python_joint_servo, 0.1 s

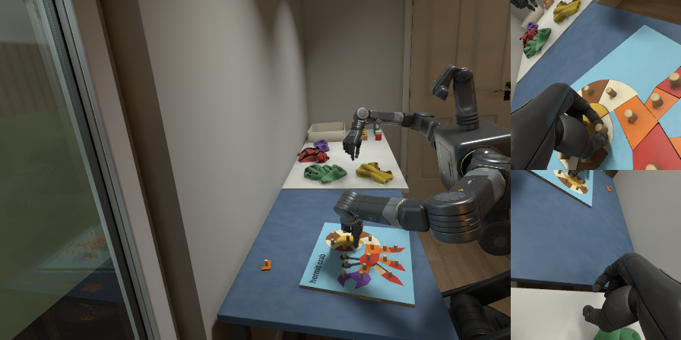R joints 117 89 -96 98 122 -78 -54, 419 -421 154, 0 0 -100, 46 89 1, 12, tips 15 28 124, 15 66 126, 6 43 74, -10 40 66, -22 40 59. L joints 103 62 -106 108 123 -54 -66, 428 198 27, 2 -4 -100, 11 99 -3, 1, tips 16 -34 124, 17 -55 126, 7 -45 63, -10 -43 56, -22 -42 51. Torso joints 175. Base. Camera 441 1207 639, 29 -91 -30, -96 -27 -11
right.servo_j([2.039, 1.547, -1.669, 1.709, 2.123, -1.364, -0.935])
right.gripper.move(0.012)
right.move_thumb(0.015, 0.028, 0.124)
right.move_index(0.015, 0.066, 0.126)
right.move_middle(0.006, 0.043, 0.074)
right.move_ring(-0.010, 0.040, 0.066)
right.move_little(-0.022, 0.040, 0.059)
left.servo_j([1.801, 1.090, -1.850, 1.888, 2.138, -0.948, -1.154])
left.gripper.move(0.001)
left.move_thumb(0.016, -0.034, 0.124)
left.move_index(0.017, -0.055, 0.126)
left.move_middle(0.007, -0.045, 0.063)
left.move_ring(-0.010, -0.043, 0.056)
left.move_little(-0.022, -0.042, 0.051)
torso.move(0.175)
base.move(0.000, 0.000, 0.000)

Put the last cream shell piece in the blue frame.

right.move_thumb(0.015, 0.027, 0.124)
right.move_index(0.015, 0.066, 0.125)
right.move_little(-0.021, 0.040, 0.059)
left.servo_j([1.794, 1.094, -1.849, 1.888, 2.141, -0.944, -1.163])
left.gripper.move(0.000)
left.move_thumb(0.016, -0.035, 0.124)
left.move_index(0.017, -0.054, 0.125)
left.move_little(-0.021, -0.041, 0.051)
